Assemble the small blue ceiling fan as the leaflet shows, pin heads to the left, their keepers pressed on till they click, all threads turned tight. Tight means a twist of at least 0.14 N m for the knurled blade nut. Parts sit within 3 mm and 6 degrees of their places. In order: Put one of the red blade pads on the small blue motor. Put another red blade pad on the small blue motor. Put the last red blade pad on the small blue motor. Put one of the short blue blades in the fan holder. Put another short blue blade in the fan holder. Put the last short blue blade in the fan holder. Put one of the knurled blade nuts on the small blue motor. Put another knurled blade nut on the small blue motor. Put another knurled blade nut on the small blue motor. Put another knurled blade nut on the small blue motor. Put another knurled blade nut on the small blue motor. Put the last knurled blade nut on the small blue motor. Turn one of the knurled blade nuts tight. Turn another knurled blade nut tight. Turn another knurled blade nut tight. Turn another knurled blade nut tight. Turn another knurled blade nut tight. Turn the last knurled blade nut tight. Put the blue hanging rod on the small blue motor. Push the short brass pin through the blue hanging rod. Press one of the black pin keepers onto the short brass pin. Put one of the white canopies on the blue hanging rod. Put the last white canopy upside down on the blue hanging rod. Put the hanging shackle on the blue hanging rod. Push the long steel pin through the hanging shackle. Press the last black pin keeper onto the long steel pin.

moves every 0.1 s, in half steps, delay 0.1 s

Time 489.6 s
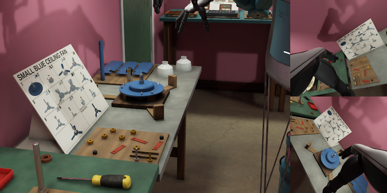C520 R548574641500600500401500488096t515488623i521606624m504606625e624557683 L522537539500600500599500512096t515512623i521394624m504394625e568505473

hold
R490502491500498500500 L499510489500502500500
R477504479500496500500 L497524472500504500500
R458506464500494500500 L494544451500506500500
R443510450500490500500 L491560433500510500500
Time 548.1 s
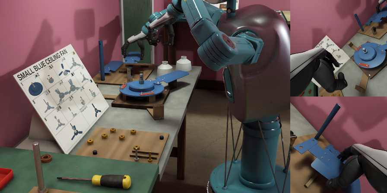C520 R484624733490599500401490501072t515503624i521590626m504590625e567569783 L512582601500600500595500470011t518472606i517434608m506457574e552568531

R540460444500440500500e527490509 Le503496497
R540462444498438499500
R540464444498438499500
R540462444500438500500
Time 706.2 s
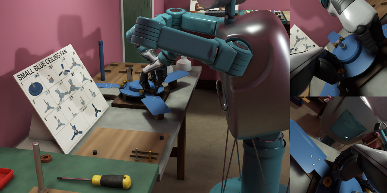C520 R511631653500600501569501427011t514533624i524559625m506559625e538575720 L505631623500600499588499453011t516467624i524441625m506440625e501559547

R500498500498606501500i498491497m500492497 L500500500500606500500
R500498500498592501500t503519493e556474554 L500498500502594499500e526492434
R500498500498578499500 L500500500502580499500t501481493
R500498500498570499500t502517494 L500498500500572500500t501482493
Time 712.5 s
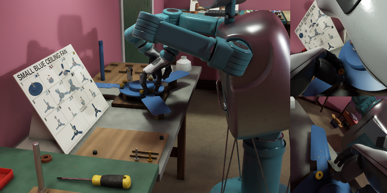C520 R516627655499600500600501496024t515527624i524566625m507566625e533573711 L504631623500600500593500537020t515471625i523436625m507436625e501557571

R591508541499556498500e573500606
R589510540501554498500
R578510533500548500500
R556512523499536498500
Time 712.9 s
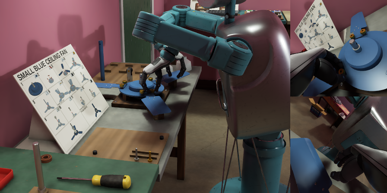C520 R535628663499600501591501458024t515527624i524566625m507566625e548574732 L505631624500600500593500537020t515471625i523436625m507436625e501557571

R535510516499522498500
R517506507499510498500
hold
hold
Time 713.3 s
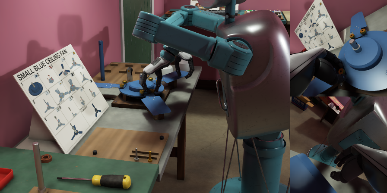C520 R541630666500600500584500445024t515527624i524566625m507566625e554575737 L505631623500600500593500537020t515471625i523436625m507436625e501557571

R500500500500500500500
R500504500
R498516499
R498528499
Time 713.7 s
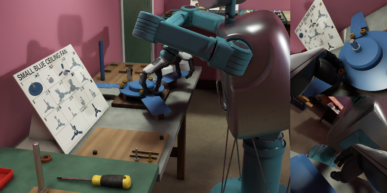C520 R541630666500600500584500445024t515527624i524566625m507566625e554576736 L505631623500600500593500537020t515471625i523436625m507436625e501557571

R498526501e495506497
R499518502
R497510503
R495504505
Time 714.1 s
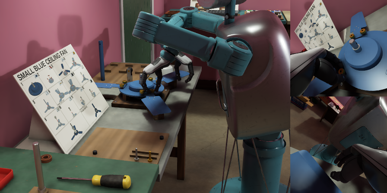C520 R541635666500600500584500445024t515527624i524566625m507566625e553577736 L505631623500600500593500537020t515471625i523436625m507436625e501558571

R494500507
R494500507
hold
hold
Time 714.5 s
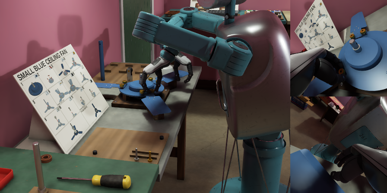C520 R540635667500600500584500445023t515528624i524566625m507566625e554577737 L505631623500600500593500537020t515471625i523436625m507436625e501558571

Rt500499501
hold
R500500500
R503500495t500498500
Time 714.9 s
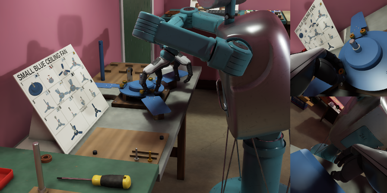C520 R540635668500600500584500445023t515528625i524566625m507566625e554577737 L505631623500600500593500537020t515471625i523436625m507436625e501558571

R508498492
R508488494t500499500
R503478495
R501474498t500501500
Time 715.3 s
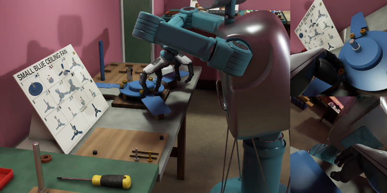C520 R541634666500600500584500445025t515527625i524566625m507566625e553576736 L505631623500600500593500537020t515471625i523436625m507436625e501558571

R500474500
R502482501
hold
hold
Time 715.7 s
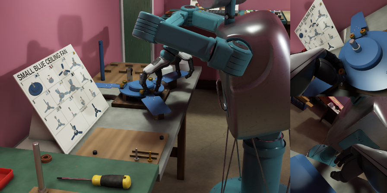C520 R541629666500600500584500445024t515527624i524566625m507566625e554575737 L505631623500600500593500537020t515471625i523436625m507436625e501558571

hold
Lt500502500i500498501m500498500
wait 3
L500490500
L501474498
L494472482500494500500
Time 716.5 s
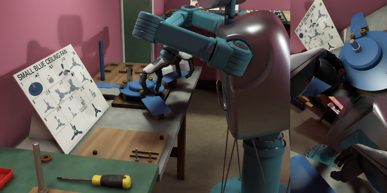C520 R541629666500600500584500445024t515527624i524566625m507566625e554575737 L505630623500600500593500537024t515473625i523434626m507434625e502556570

L483482456500484500500
L473496431500476500500e503478443
L471504416500472500500e511470437
R500500500 L468506411500468500500e507484427
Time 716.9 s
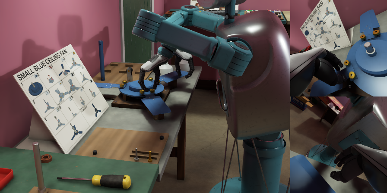C520 R541629666500600500584500445024t515527624i524566625m507566625e554575737 L501627613500600500587500548024t515473625i523434626m507434625e503552559

L466508410500468500500
L469508413498470499500
L473508422498474499500
L479508440500480500500
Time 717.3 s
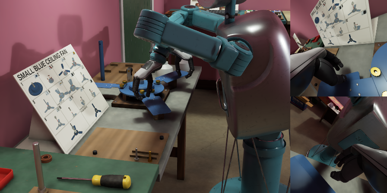C520 R541629666500600500584500445024t515527624i524566625m507566625e554575737 L494629592500600500573500568024t515473625i523434626m507434625e504554543

L486510461500486500500
L493508480
hold
hold
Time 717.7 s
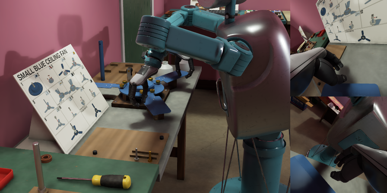C520 R541629666500600500584500445024t515527624i524566625m507566625e554575737 L492630586500600501569499573024t515473625i523434626m507434625e505555538

hold
L499516502
L499530502e493508511
L499528502e494506513
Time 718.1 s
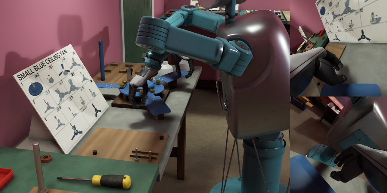C520 R541629666500600500584500445024t515527624i524566625m507566625e554575736 L492633587500600500569500573024t515473625i523434626m507434625e504557539

L502516501e496508507
L506508502
L508502502
L508500502
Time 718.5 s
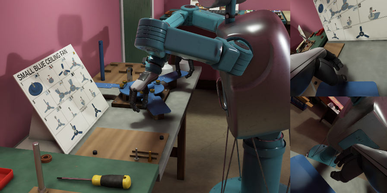C520 R541629666500600500584500445024t515527624i524566625m507566625e554574736 L493636587500600500569500573024t515473625i523434626m507434625e503558540

L508500502
L506500502
hold
hold
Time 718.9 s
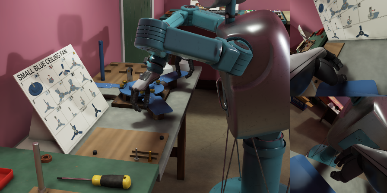C520 R541629666500600500584500445024t515527624i524566625m507566625e554574736 L494635587500600500569500573023t515472624i523434626m507434625e503558541

L494500498t500502500
L488498497
L488490497t500501500
L492480498
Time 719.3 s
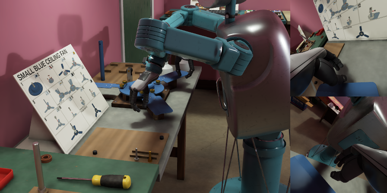C520 R541629666500600500584500445024t515527624i524566625m507566625e554574736 L492634587500600500569500573025t515473624i523434626m507434625e503557540

L496472499
L498472499
L500482500
hold
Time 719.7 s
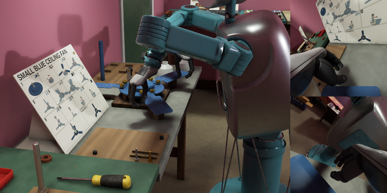C520 R541629666500600500584500445024t515527624i524566625m507566625e554574736 L491630587500600500569500573025t515473624i523434626m507434625e505555538

hold
hold
R498484499 L502482501
R494470498500496500500 L502466507
R478472490500486500500 L511470528500508500500
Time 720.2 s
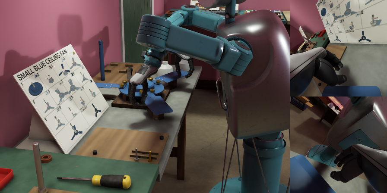C520 R541627666500600500584500446024t515527624i524566625m507566625e554573736 L492627587500600500569500573025t515473624i523434626m507434625e506553538

R457484482500474500500 L519484553500518500500e497482549
R441492474500464500500e434490437 L526496575500526500500e492482570
R432498469502458501500e429492423 L531500587500530500500
R428502466502454501500e433498416 L535504592500532500500
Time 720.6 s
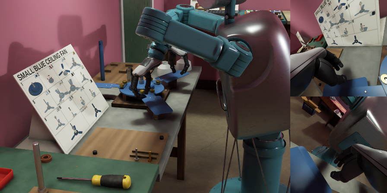C520 R529624661500600500595500468024t515527624i524566625m507566625e541572724 L497624602500600500580500560025t515473624i523434626m507434625e504550551

R428506468500454500500e442502416 L534506592500532500500
R433506472499458502500 L530504582500530500500
R443506474499464502500 L527504569501524498500
R458506480501474502500 L518506550502516499500
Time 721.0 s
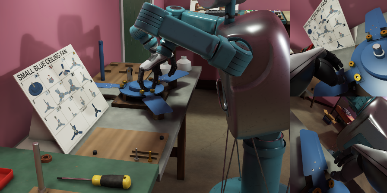C520 R515625654501600499600499499024t515527624i524566625m507566625e531573707 L503625619500600499591500542025t515473624i523434626m507434625e504550567

R474508489501484502500 L510508532502510501500
R487506494499492502500 L505506514502506501500
hold
hold
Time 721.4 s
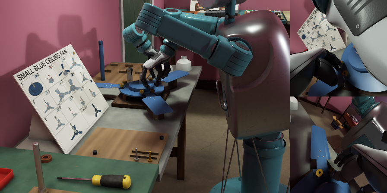C520 R511626653500600499600500506024t515527624i524566625m507566625e529574702 L505626624500600500593500537025t515473624i523434626m507434625e504551570

L500500500
R499502502t500501500i500498500m500499500 L500502500t500498500i500502500m500501500
R500512500t500504499m500498499 L500512500
R500522500t500501500i500499500m500499500 L500522500
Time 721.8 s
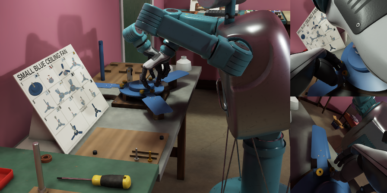C520 R511628653500600500600500506020t515529624i524565625m507565625e529574702 L505628624500600500593500537022t515472624i523435626m507435625e504552571

R500524500 L500524500
R500520500 L501518498
R501512498 L500510500
hold
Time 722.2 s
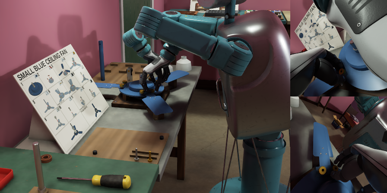C520 R511631653500600500600500506021t515529624i524565625m507565625e529577702 L505631623500600500593500537021t515471624i523436626m507435625e503554572

R500500500
hold
Rt500503500i500497500m500497500 Lt500497500i500505500m500503500
R500500500500502500500t500505500i500495500m500495500 L500500500500502500500t500495500i500506500m500505500
R500500500500504500500t500505500i500495500m500494500 L500500500500504500500t500495500i500505499m500505500
R500500500500506500500t500502499i500499499m500499499 L500500500500506500500t500496499i500504499m500502499
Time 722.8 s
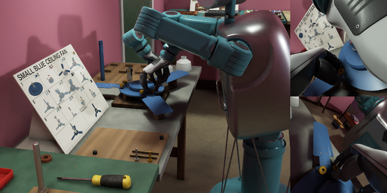C520 R511631653500600500600500505016t515531625i524561625m507562626e529577703 L505631624500600500593500536015t515469625i524439626m507438626e503554571

R502500501500510500500t501510497i499497499m499497498 L500500500500510500500t501487496i499508497m499505497
R502500501500518500500t502519493i498493497m499493496 L500500500500518500500t502480493i498511496m499508496
R500500500500530500500t503525490i498490496m499490495e506496516 L500500500500530500500t502482493m500507497e501492480
R502500501500560500500t503526489i498490496m500490495 L501500498500560500500t502481493i498512496m500507497
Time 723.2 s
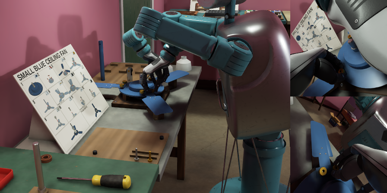C520 R511631653500600500600500491011t515533624i523559624m506560624e530577705 L505631624500600500597500522011t515466624i524441625m506440624e503553569

R502500499500590500500t503526489i498489496m500489495e533496565 L499500498500590500500t502481493e497494417
R502498499500606500500 L498500499500604500500m500507497
R502498499498610499500e555490583 L500498500500608500500e506510386
R500500500498610499500t504525490 L500500500500610500500t501482494i498510497m500506498
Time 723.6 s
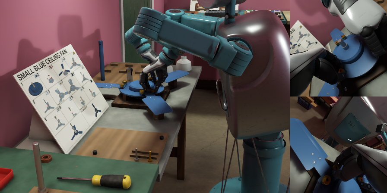C520 R511631653499600501576501435011t514534624i523559624m507560624e538576720 L505631623500600499593499462010t516466624i524442625m506441624e503554549

R500498500498606499500t504524490i499491497e536494543 L500500500502608501500e519508404
R501498498498590499500t504523491m499490496e553478551 L500500500502592499500t500484495i498509497m500505498
R502498501498572501500i498492497 L500500500501572498500t500485495i497508497e519476474
R502498499498564501500t504522492m499491496 L500500500500564500500t500487496i498507497m500504498
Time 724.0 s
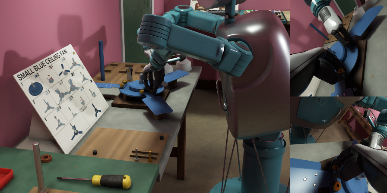C520 R511631653500600501515501401010t514534624i524558624m507560624e549571732 L505631623500600499545499411010t516467624i525442626m506441625e507552535

R501498498498560499500t504521492e529466516 L500500500502560501500t500488496
R498498499500558500500t505520493i499493498m499491496e524448504 L498498501502556501500m500504499e493526488
R498500499500556500500 L499498502500556500500e478568480
R498500499500554500500 L500500500500556500500t501486496e475590477
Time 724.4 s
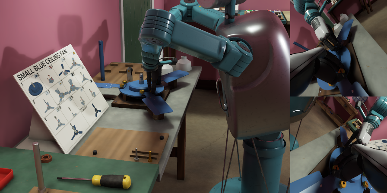C520 R511631653500600501471501404011t514534624i524559625m506560624e554562734 L505631623500600500504500400011t516467624i525442625m507441625e506557533

R501500498498554499500m500492497 L499500502500556500500e476592489
R502500499500558500500t503519493m500493497e503482497 L500498500500558500500e479586503
R502500499501560498500e496518507 L500498500500562500500
R500500500500564500500t504517494i498494498 L502500501500564500500t499488496i498507498m500503499
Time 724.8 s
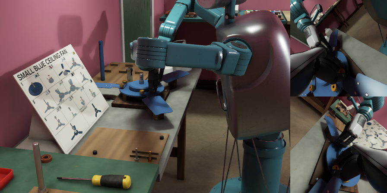C520 R512631653500600501435500424010t514534624i524559625m506560625e556557733 L504631623500600500463500407011t516467624i525442625m507441625e501574533

R500500500500576500500 L502500501500576500500
R498500499500590500500 L502500501500590500500i498506498m500502499e481524572
R498500499500602500500i499493497 L502500501499602502500t499489497
R498500499500608500500 L502500501499608502500
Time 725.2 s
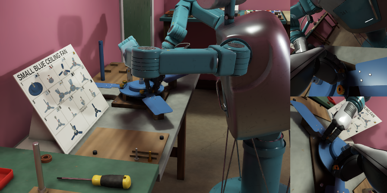C520 R512631653501600500404501472010t514534624i523559625m506560625e548558726 L504631623500600501417500444011t516467624i524441626m507441625e498579546

R498500499502610501500t504518494i499492497e428492404 L502500501498610499500e491500603
R498498499502608501500t505520493i498492497m500491496 L502498501498608501500e498486601
R500498500504578501500 L502498501498578501500
R499498502502536501500 L502498501498536501500
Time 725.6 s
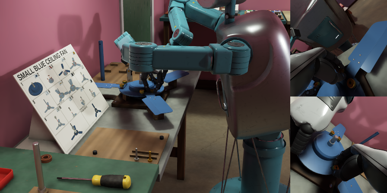C520 R512631653500600499411501546010t514534624i524559624m506560624e536557708 L504631623500600501401500517011t516467624i524442626m506441625e496579564

hold
hold
R500498500502498501500t502513496i499495498m500495498 L502500501498498499500t499493498i499504499m500501500
R500498500502494501500t500503499i500499499m500499499 L502500501498494499500t500498500i500501500
